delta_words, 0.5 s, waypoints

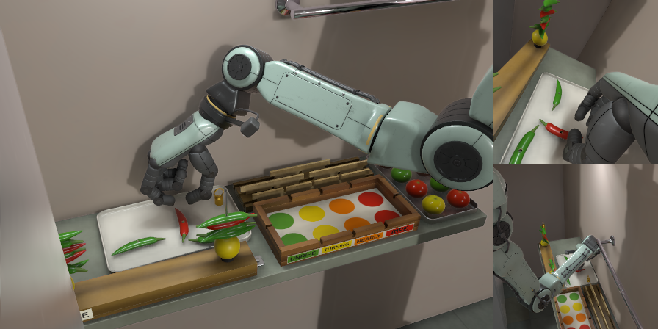R -110 559 678, 1 99 -12, -99 0 -13, 6, tips 22 38 129, 24 75 130, 8 52 89, -13 49 80. Camera 1296, 1 57 82, 100 -1 0

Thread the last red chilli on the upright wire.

R right 2 down 41 near 9 tipright 1 close 1t500500499i500500500m500501500r500500500
